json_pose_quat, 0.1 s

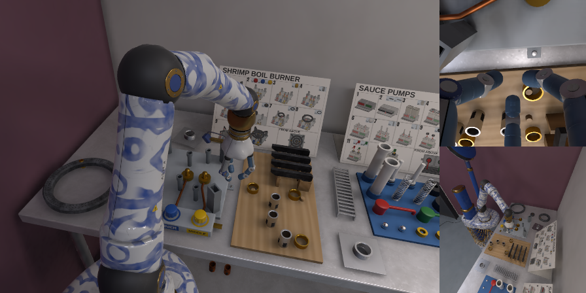R 462 -131 103, 0 1 -100, 83 -55 0, 26, tips 0 -21 146, 18 10 147, -18 11 146. Base. Camera -159 -168 701, 77 11 -62, 18 -98 6
{"arm": {"position": [0.462, -0.131, 0.103], "rotation": [0.003, -0.881, -0.472, -0.002], "gripper": 0.026, "thumb": [0.000, -0.021, 0.146], "index": [0.018, 0.010, 0.147], "middle": [-0.018, 0.011, 0.146]}, "base": [0.000, 0.000, 0.000]}

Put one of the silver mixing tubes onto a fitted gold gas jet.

{"arm": {"position": [0.454, -0.188, 0.103], "rotation": [-0.001, -0.747, -0.665, 0.001], "thumb": [0.000, -0.021, 0.147], "middle": [-0.018, 0.011, 0.147]}}
